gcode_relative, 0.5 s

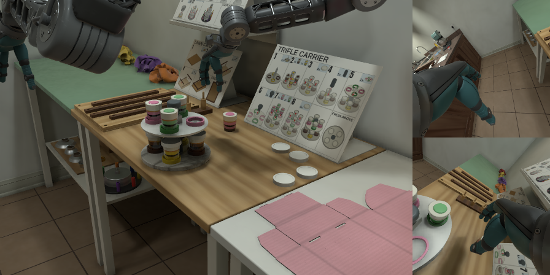R 357 -330 191, 0 0 -100, 85 -52 0, 69, tips 15 5 124, 24 89 126, 6 88 125, -10 40 66. L 633 148 283, 0 0 -100, -100 0 0, 96, tips 15 12 123, 21 -106 124, 4 -106 125, -13 -107 122. Base. Camera -246 750 551, 46 -79 -40, -87 -50 -1

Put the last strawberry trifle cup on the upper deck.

T1 G91 G1 X-6.7 Y-72.7 Z-62.2 A0.4 B-0.1 C-19.2 S68.9
